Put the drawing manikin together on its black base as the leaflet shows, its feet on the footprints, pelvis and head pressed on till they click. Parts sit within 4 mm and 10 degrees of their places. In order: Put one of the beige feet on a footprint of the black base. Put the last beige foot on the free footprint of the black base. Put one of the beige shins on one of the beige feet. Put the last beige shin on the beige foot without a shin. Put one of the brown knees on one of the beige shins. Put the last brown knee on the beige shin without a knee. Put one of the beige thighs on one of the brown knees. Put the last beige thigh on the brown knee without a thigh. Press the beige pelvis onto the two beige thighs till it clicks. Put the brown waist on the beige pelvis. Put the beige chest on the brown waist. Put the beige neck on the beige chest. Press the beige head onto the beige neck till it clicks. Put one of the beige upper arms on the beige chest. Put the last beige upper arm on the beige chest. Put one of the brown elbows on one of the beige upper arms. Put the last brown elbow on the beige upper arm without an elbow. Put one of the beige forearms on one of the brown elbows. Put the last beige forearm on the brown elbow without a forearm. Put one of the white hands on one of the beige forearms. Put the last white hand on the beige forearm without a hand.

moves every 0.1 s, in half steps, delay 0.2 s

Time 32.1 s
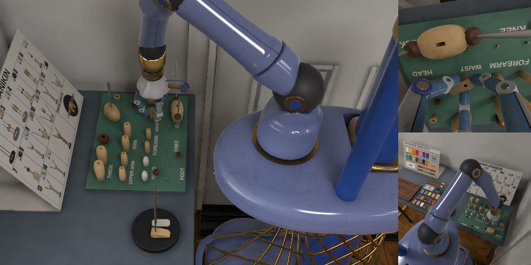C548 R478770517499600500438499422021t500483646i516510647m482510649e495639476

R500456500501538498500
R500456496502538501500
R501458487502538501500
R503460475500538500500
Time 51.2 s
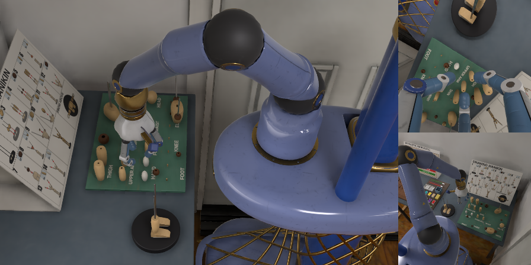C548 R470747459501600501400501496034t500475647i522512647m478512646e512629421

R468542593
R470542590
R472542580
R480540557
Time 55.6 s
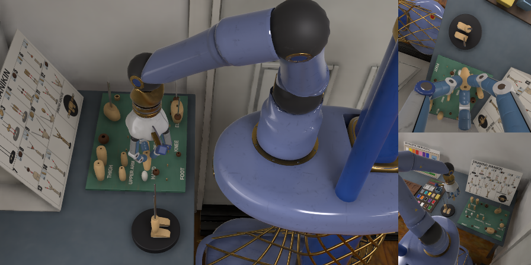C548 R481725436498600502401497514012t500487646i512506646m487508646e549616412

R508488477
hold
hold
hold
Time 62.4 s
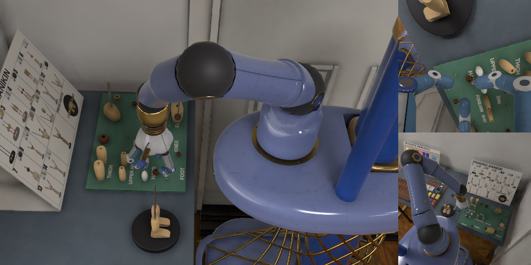C548 R482764461500600500433500575035t500475633i522513633m478513632e507639413

R499514522500516500500
R500514520500516500500
R499516517500516500500
R500522515500510500500
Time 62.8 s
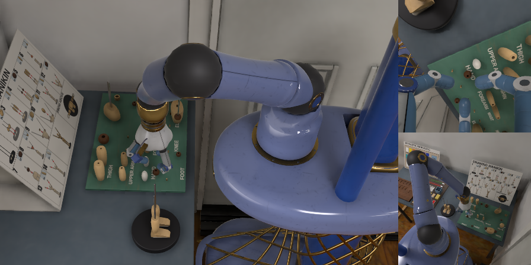C548 R482767466500600500443500582035t500475633i522513633m478513632e502642416

R499528513
R499532511
R498532508e478530505
R500526504e484526501
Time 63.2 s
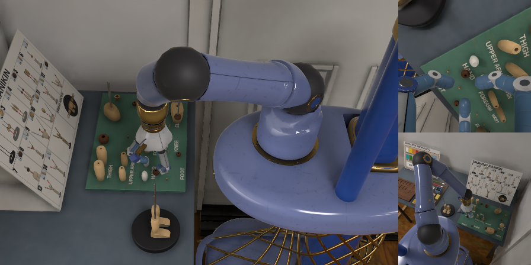C548 R482773468501600500447500585035t500475633i522513633m478513632e497647419

R501522503e488520501
R502520501
R500518500
R500510500
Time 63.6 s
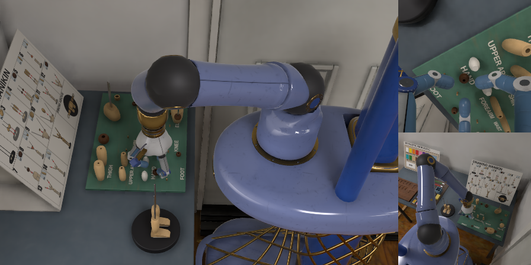C548 R482778469501600500447500585035t500475633i522513633m478513632e494652419

hold
R500500500
hold
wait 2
R501512503499502502500t500505500i495497500m504498501
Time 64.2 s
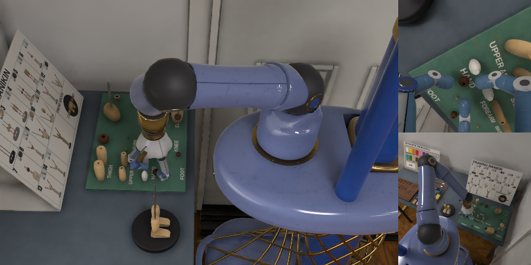C548 R482779469501600500447500585035t500475633i522513633m478513632e494653419

R503526503
R503528503m504497500
R500522500t500503500i495497500m505497500
R500512500t500503500i495497500m505497500
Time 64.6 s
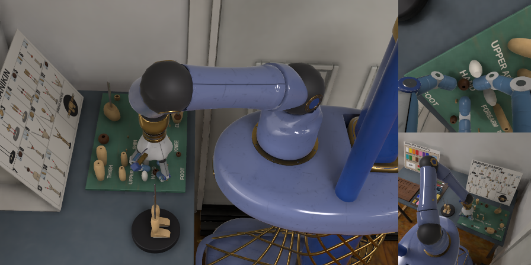C548 R482784469500600499448500585026t500479633i518510633m482511633e492657420

R500504500t500504500i495497500m505497500
Rt500504500i495497500m505497500
Rt500504500i495497500m505497500
Rt500500499i498499498m502499498
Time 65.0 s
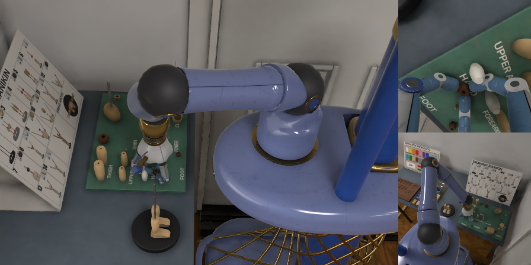C548 R482785469500600499448500585016t500483633i513508633m487508633e491658420

Rt500502497i496497496m504497496
Rt500504496i493496494m507496494
hold
hold
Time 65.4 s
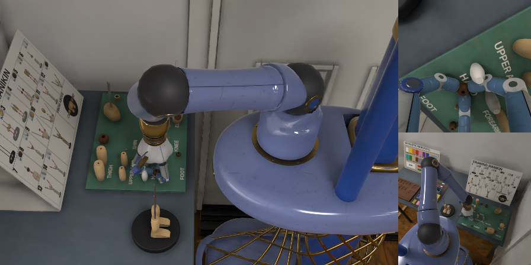C548 R482785469500600499448500585013t500483632i512507632m488507632e491658420

R500482500
R500460500
R502436501e530448487
R501420498e542436486
R501404498e555422490
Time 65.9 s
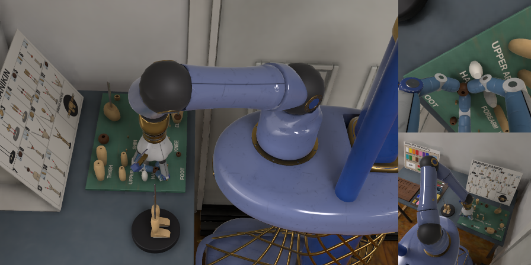C548 R482780469499600499448500585013t500483632i511507632m488507632e494651420

R502396496e564420490
R502396486e575426480
R501402470501502498500e584438470
R501414445501508498500e590452458
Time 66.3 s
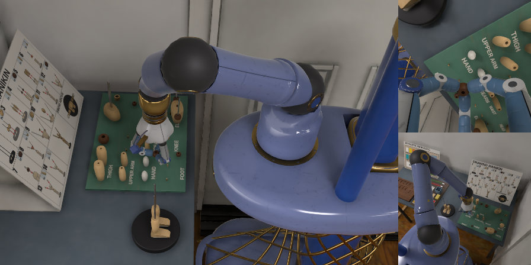C548 R482759469499600500448500585013t500483632i511507632m488507632e508635417

R502430424499514497500e591468450
R503450407499518497500e587484445
R503466398499518497500e582496445
R503474393498518499500e577504447
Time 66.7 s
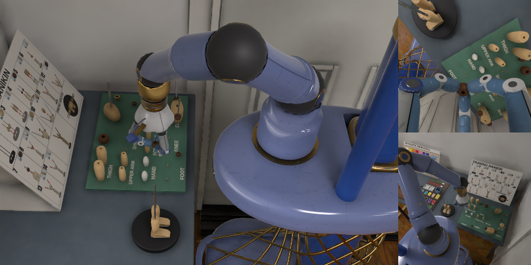C548 R483742456499600500453500588013t500483632i511507632m488507632e527627408

R502476395498518499500e574508455
R503480398496518498500i495496496m505496496e566512462
R501488406496516498500
R501500430498512499500
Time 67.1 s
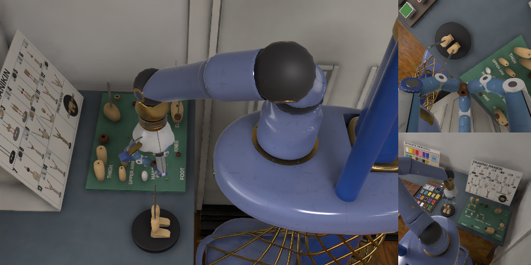C548 R484737434500600499466501594013t500483632i511507632m488507632e543629398

R501510454
R501510478
hold
hold
